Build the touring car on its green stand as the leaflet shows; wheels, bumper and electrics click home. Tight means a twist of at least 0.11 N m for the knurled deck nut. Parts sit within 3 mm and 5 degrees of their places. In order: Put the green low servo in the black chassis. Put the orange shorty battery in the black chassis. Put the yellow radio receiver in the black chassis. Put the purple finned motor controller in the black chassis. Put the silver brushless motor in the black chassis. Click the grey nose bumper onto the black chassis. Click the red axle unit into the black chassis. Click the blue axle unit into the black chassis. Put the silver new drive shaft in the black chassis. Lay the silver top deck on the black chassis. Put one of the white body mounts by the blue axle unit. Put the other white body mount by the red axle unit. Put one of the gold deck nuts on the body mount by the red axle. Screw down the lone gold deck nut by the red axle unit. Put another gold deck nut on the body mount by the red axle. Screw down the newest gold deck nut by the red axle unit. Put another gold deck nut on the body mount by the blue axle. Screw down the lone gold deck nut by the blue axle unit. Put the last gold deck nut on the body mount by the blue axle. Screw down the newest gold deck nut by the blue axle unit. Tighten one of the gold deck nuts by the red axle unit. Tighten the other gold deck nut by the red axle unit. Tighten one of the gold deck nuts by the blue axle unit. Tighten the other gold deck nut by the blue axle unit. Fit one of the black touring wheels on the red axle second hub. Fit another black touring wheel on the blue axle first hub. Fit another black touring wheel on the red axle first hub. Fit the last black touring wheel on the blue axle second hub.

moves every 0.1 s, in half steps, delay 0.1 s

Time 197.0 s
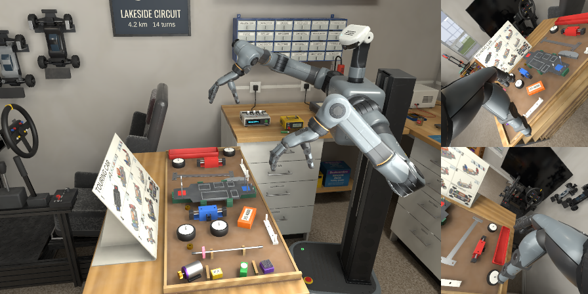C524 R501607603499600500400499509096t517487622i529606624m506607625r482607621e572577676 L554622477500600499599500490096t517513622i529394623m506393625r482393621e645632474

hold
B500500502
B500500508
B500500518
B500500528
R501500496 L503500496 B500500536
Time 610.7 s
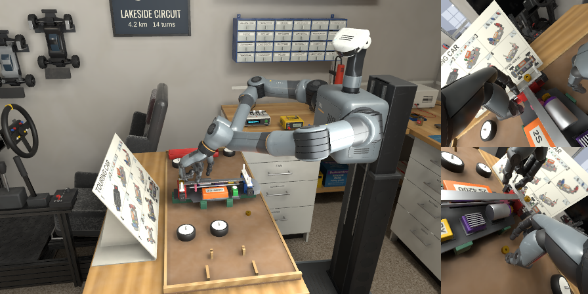C524 R480673550499600500422500437017t517522623i526570625m506544575r487540567e543601642 L471658513500600500600500506012t517475624i525436624m506457575r487460567e560592451

L496502487i501494501
L492502488i501493502
L490502488
L490502490i501492502
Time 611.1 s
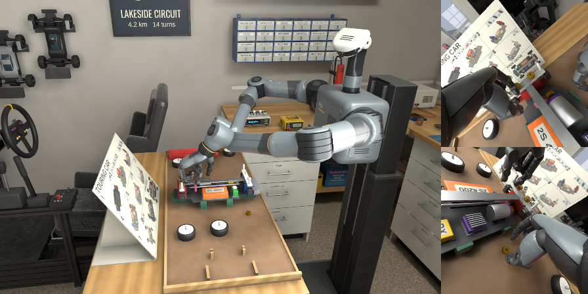C524 R480673550499600500422500437017t517522623i526570625m506544575r487540567e542601642 L470658510500600500600500506013t517475624i525436624m506457575r487460567e561592450

L487502491i501492501
L485502493i501491501
L486502497
L487502504i501492501
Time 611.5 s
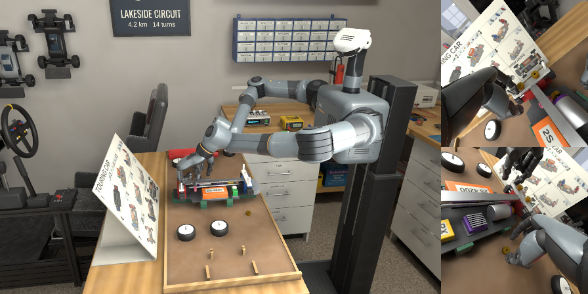C524 R480673550499600501422500437017t517522623i526570625m506544575r487540567e542601642 L468658507500600500600500507014t517475624i525433625m506457575r487460567e561593450

L486500507
L488498510i500498500
L490498508i500501499
L492500509i500503499
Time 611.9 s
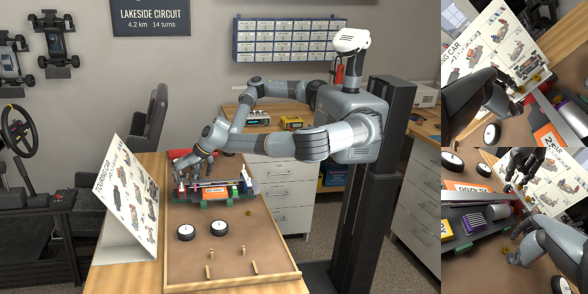C524 R480673550500600501422500437017t517522623i526570625m506544575r487540567e542601642 L466658508500600500600500507018t517475624i526425626m506457575r487460567e559593452

L494500509i500504499
L496500509i500505500
L498500510i500505500
L498498508i500505500
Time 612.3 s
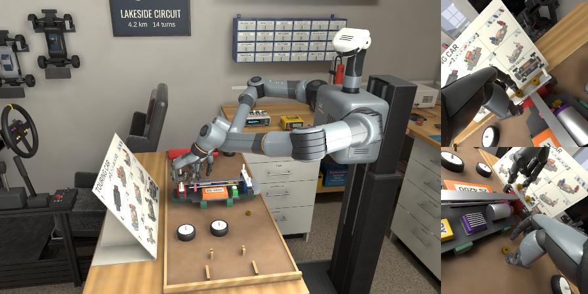C524 R480673550500600501422500437017t517522623i526570625m506544575r487540567e543601642 L464658510500600500600500507017t517475624i526428625m506457575r487460567e558594454

Li500505499
L502500502i500505499
Li500505499
Li500505499
Li499506499
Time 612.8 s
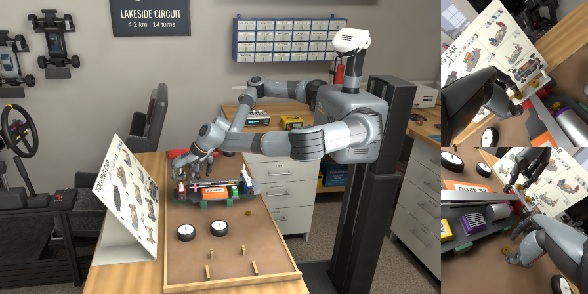C524 R480673550500600501422500437017t517522623i526570625m506544575r487540567e543601642 L463658511500600500600500507015t517475624i526431625m506457575r487460567e557594455

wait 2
L505498505i500506498
L504498509
L506500511
L508498512
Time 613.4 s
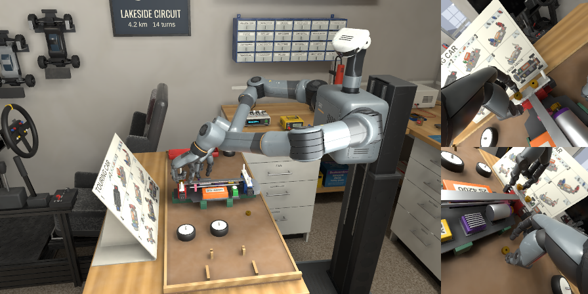C524 R480673550500600501422500437017t517522623i526570625m506544575r487540567e542601642 L463658512500600500600500507015t517475624i526431625m506457575r487460567e557594455

L512498511
L513498509i499507499
L513500505
L514500503
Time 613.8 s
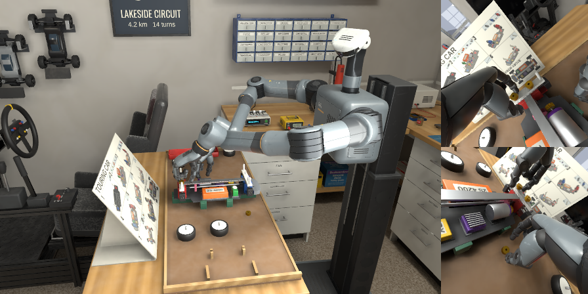C524 R480673550500600500422500437017t517522623i526570625m506544575r487540567e543601642 L465658514500600500600500506015t517475624i525431625m506457575r487460567e557594455

L515500499
L515500497
L513500495
L512500492e506492493
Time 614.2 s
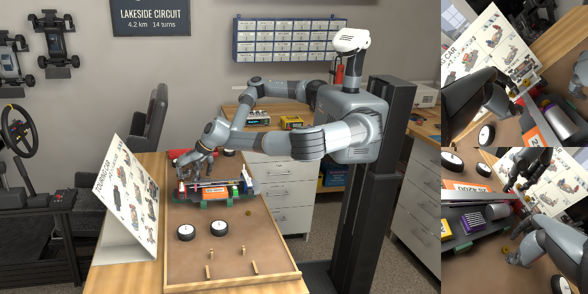C524 R480673550500600500422500437017t517522623i526570625m506544575r487540567e543601642 L468658515500600500600500506013t517475624i525436624m506457575r487460567e558594454

L510500490i500501500
L508500489i500498501
L506502489i500496501
L504502489i500495501
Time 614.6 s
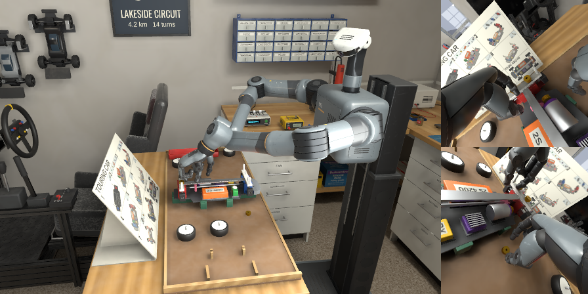C524 R480673550500600500422500437017t517522623i526570625m506544575r487540567e542601642 L470658513500600500600500506012t517475624i525437624m506457575r487460567e559593452

L503502486i500495501
L499502484i501495501
L497502485i501494501
L495502487i501493501
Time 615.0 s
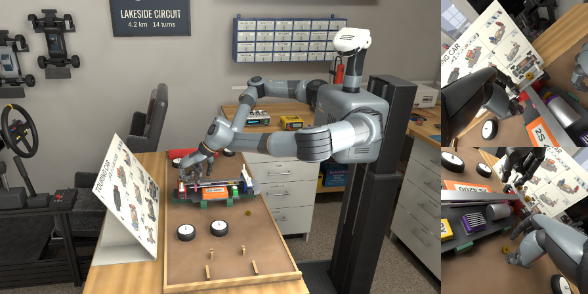C524 R480673550499600500422500437017t517522623i526570625m506544575r487540567e542601642 L471658511500600500600500506012t517475624i525436624m506457575r487460567e560593451

L490502488i501492501
L488502489
L487502491i501492501
L487502493i501491501
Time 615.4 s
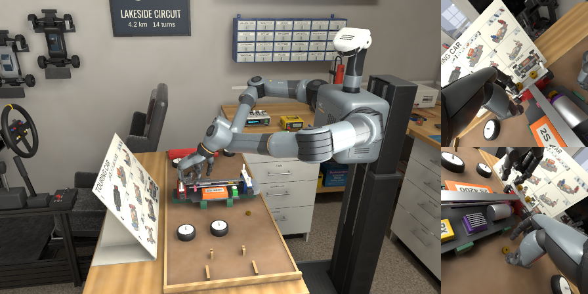C524 R480673550499600501422500437017t517522623i526570625m506544575r487540567e542601642 L469658509500600500600500507013t517475624i525435624m506457575r487460567e561593450

L486502497
L485500503i501493501
L486500507
L490498510i500498501
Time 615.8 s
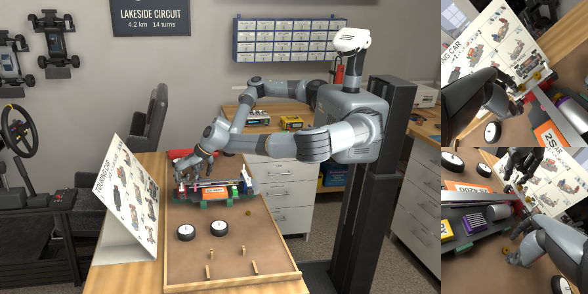C524 R480673550500600501422500437017t517522623i526570625m506544575r487540567e542601642 L467658508500600500600500507017t517475624i526427625m506457575r487460567e560593451

L492498509i500501501
L492498509i500502500
L494500509i500504500
L496500511i500505499
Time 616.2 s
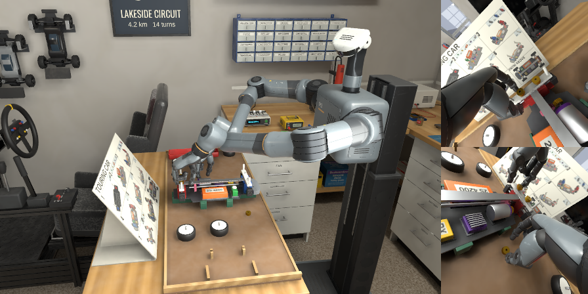C524 R480673550500600501422500437017t517522623i526570625m506544575r487540567e542601642 L465658510500600500600500507018t517475624i526426626m506457575r487460567e558593453

L496500511i500505499
L500500510i500505499
L504500511i500505499
L506500511i499506499
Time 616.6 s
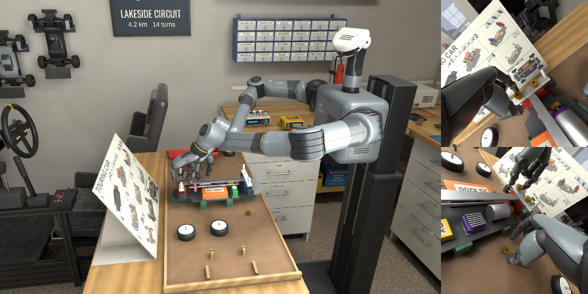C524 R480673550500600501422500437017t517522623i526570625m506544575r487540567e543601642 L464658512500600500600500507016t517475624i526429625m506457575r487460567e557594455

L508500512
L510500510i499507499
L511500508
L513500505i499508498
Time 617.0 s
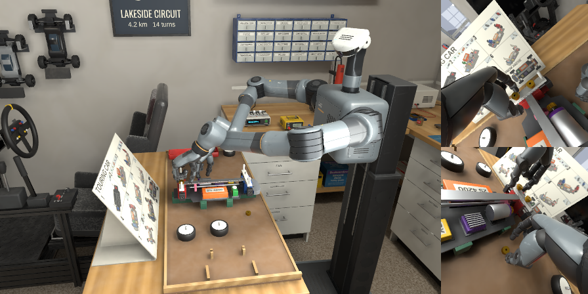C524 R480673550500600501422500437017t517522623i526570625m506544575r487540567e542601642 L465658514500600500600500507016t517476624i526429626m506457575r487460567e557594455

L514500503i499508498e502490498
L515500499e503492496
L515498497i499506499
L513498495
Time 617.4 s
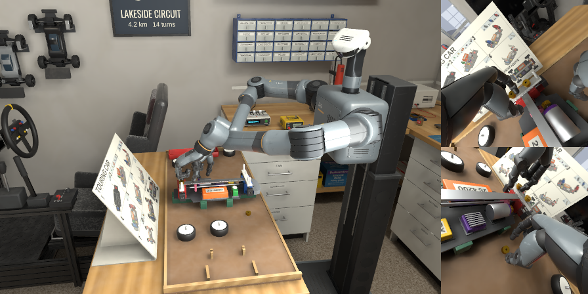C524 R480673550500600500422500437017t517522623i526570625m506544575r487540567e543601642 L467658515500600500600500506014t517476624i525434624m506457575r487460567e557593455

L512500492
L510500490i500500499
L508500489i500498500
L506500489i500497501
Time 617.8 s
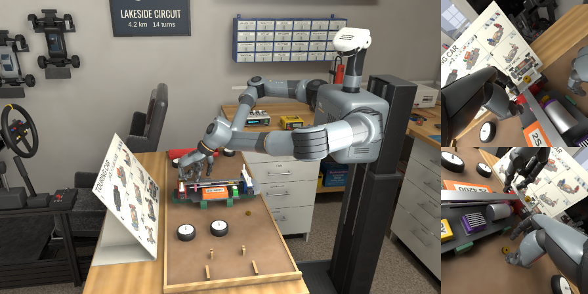C524 R480673550500600501422500437017t517522623i526570625m506544575r487540567e542601642 L470658514500600500600500506012t517475624i525438623m506457575r487460567e559593453

L504500489i500496502
L503502486i500495502
L499502485i500495501
L496502487i501494501
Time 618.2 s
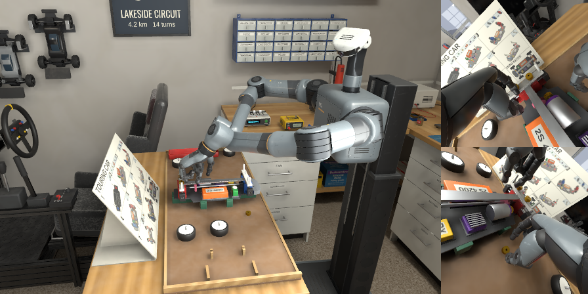C524 R480673550499600500422500437017t517522623i526570625m506544575r487540567e542601642 L471658511500600500600500506013t517475624i525436625m506457575r487460567e561593450

L494502489
L492502490i501493501
L488502489i501492501
L487502491i501492501
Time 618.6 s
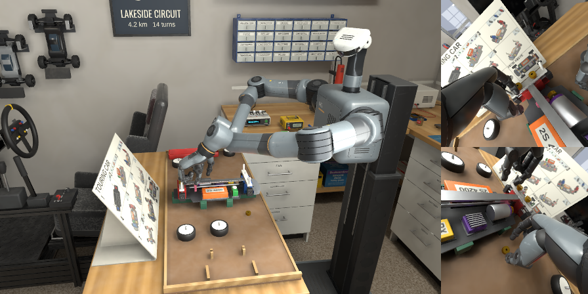C524 R480673550499600500422500437017t517522623i526570625m506544575r487540567e542601642 L470658509500600500600500506013t517475624i525435625m506457575r487460567e561593450

L487502495i501492501
L485500501
L487500505i501494501
L488500508
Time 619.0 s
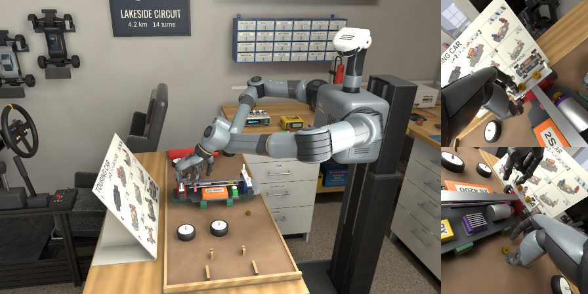C524 R480673550499600501422500437017t517522623i526570625m506544575r487540567e542601642 L467658508500600500600500507016t517475624i526429625m506457575r487460567e560593451

L490498510i500498500
L490498508i500501500
L492500509i500502500
L494500511i500503500
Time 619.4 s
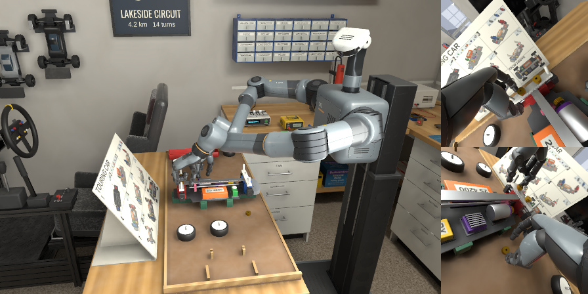C524 R480673550500600501422500437017t517522623i526570625m506544575r487540567e542601642 L465658509500600500600500507017t517475624i526427626m506457575r487460567e558594453

L496500511i500504500
L498500510i500505499
Li500505499
L502498502
